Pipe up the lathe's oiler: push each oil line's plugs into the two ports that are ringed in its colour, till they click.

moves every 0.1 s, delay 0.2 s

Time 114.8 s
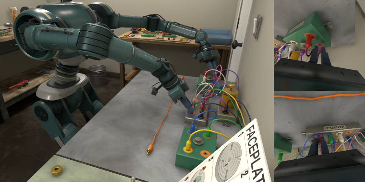C526 R555610433561579491514500599011e472532393 L603604513527579445590500543012e523546576

R500502500 L500502500
R500499500 L500500500
R500498500500500500500 L500500500500500500500
hold
hold
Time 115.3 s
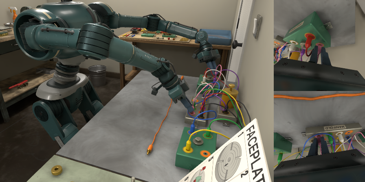C526 R555610433561579491514500599011e472532393 L603604513526579445590500543012e523546576

R500500500
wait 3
R500500500500500500511 L500500500500500500510
hold
hold
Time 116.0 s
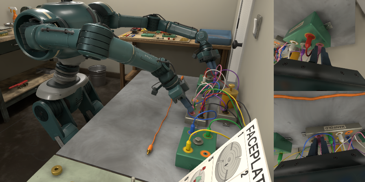C526 R555610433561579491514500599012e472532393 L603604513526579445590500543015e523546576

hold
R499500500 L499500500
R493492501 L497494505
R486481502 L495484511
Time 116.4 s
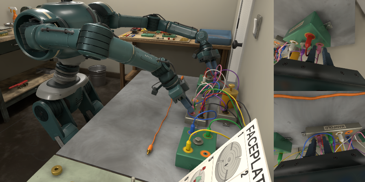C526 R555610433561579491514500599022e472532392 L603604512526579445590500543022e523546576

R476467503499500501500 L491472520
R467459504499498503500e482468487 L487463526501501500500
R465460501495493509500 L485462528509504500500
R466467495490488517500 L483467525518507501500
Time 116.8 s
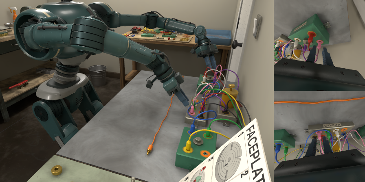C526 R546598434560580491513501599022e467523388 L599594520526579445591499543022e519541585

R470479486487484522500 L479478520525509502500
R473489479486482525500 L475489515528510502500
R475497474485481525500 L471498510530511502500e502480493
R476501472485481525500 L470504506530512502500e504482489
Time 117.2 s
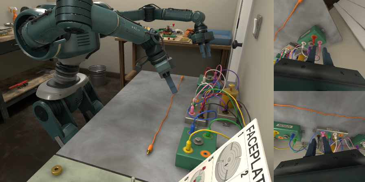C526 R531588428535593486486520597022e461512387 L589584529519595474595488527022e517532587

R477503470485482525500 L470508504530512502500e506487486
R478503470485482525500 L470509504529511501500e507489484
R479502470485482525500 L470509504529511501500
R478502470485481525500 L470508504529511502500
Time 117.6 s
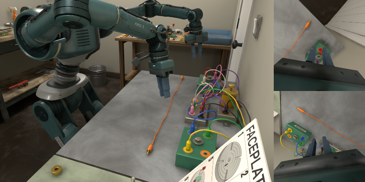C526 R522589416506595471453529584022e462510389 L577586531516598512598483505022e519526582

R479502470485481525500 L471509503529511502500
R479504470485482525500e511500512 L473511503529511502500
R481508471485482525500 L477516505528510502500
R484512473485482524500 L482520506527510501500
